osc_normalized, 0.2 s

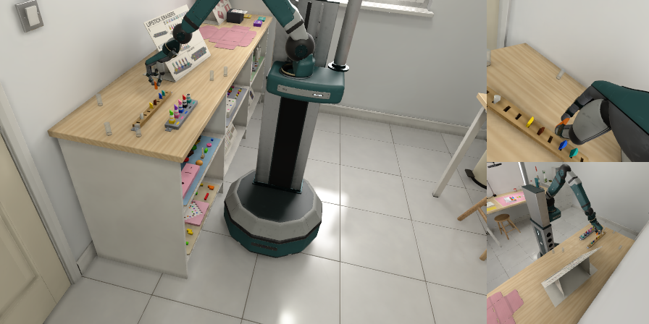R 195 -565 912, 15 0 -99, 0 -100 0, 2, tips 15 34 124, 16 58 125, 7 44 68. Base. Camera 1375 57 1526, -77 -14 -62, -23 97 6

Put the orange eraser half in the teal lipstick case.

[-0.072, 0.168, 0.009, 0.012, 0.011, 0.000, 1.00, 0.000, 0.000, 0.000, 0.000, 0.000, 0.000, 0.000, 0.000, 0.000, 0.000, 0.000, 0.000]
